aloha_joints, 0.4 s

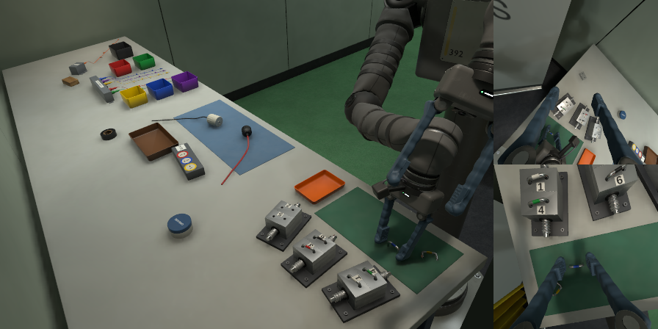R joints 54 -7 -54 73 74 -132 -66, 590 83 24, 26 -5 -97, -19 -98 0, 43. L joints 78 25 -45 87 89 -122 -70, 719 168 320, 61 -6 -79, 34 -88 33, 70. Camera 1127 309 667, -48 -64 -59, -74 66 -11
[1.362, 0.434, -0.784, 1.516, 1.560, -2.138, -1.221, 0.57, 0.950, -0.128, -0.943, 1.274, 1.298, -2.299, -1.153, 0.35]

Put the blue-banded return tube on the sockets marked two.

[1.362, 0.434, -0.784, 1.516, 1.560, -2.137, -1.222, 0.57, 0.951, -0.132, -0.943, 1.268, 1.299, -2.304, -1.141, 0.00]
